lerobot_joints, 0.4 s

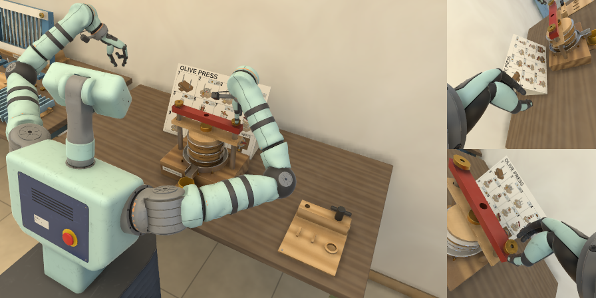R joints 83 63 -23 106 118 -123 75, 551 -208 1076, 0 0 -100, 94 34 0, 38, tips 13 14 105, 20 65 106, 6 65 106. L joints 100 79 -49 77 144 -105 13, 579 303 1119, -1 0 -100, -65 76 1, 6, tips 13 -26 104, 13 -53 105, 6 -36 62. Torso joints 152. Base. Camera -354 -600 1720, 71 34 -62, 47 -88 5
{"right_j1.pos": 82.7, "right_j2.pos": 63.1, "right_j3.pos": -22.6, "right_j4.pos": 105.6, "right_j5.pos": 117.9, "right_j6.pos": -123.1, "right_j7.pos": 74.9, "right_grip.pos": 47, "right_thumb_x.pos": 12.6, "right_thumb_y.pos": 14.2, "right_thumb_z.pos": 104.7, "right_index_x.pos": 19.7, "right_index_y.pos": 64.7, "right_index_z.pos": 105.6, "right_middle_x.pos": 5.7, "right_middle_y.pos": 64.9, "right_middle_z.pos": 105.5, "left_j1.pos": 100.0, "left_j2.pos": 78.7, "left_j3.pos": -48.5, "left_j4.pos": 76.9, "left_j5.pos": 143.8, "left_j6.pos": -104.8, "left_j7.pos": 12.5, "left_grip.pos": 8, "left_thumb_x.pos": 13.2, "left_thumb_y.pos": -25.7, "left_thumb_z.pos": 104.3, "left_index_x.pos": 12.7, "left_index_y.pos": -53.0, "left_index_z.pos": 105.3, "left_middle_x.pos": 5.7, "left_middle_y.pos": -36.4, "left_middle_z.pos": 62.4, "t1.pos": 152.0, "forward.pos": 0.0, "left.pos": 0.0, "turn_left.pos": 0.0}

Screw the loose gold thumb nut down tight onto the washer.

{"right_j1.pos": 79.5, "right_j2.pos": 62.5, "right_j3.pos": -21.7, "right_j4.pos": 107.8, "right_j5.pos": 115.1, "right_j6.pos": -121.0, "right_j7.pos": 74.0, "right_grip.pos": 47, "right_thumb_x.pos": 12.9, "right_thumb_y.pos": 14.3, "right_thumb_z.pos": 104.5, "right_index_x.pos": 19.6, "right_index_y.pos": 64.8, "right_index_z.pos": 105.5, "right_middle_x.pos": 5.6, "right_middle_y.pos": 64.5, "right_middle_z.pos": 105.8, "left_j1.pos": 100.0, "left_j2.pos": 78.7, "left_j3.pos": -48.5, "left_j4.pos": 77.0, "left_j5.pos": 143.8, "left_j6.pos": -104.8, "left_j7.pos": 12.5, "left_grip.pos": 8, "left_thumb_x.pos": 13.2, "left_thumb_y.pos": -25.6, "left_thumb_z.pos": 104.3, "left_index_x.pos": 12.6, "left_index_y.pos": -53.0, "left_index_z.pos": 105.2, "left_middle_x.pos": 5.6, "left_middle_y.pos": -36.3, "left_middle_z.pos": 62.4, "t1.pos": 152.0, "forward.pos": -0.2, "left.pos": -0.1, "turn_left.pos": 0.0}
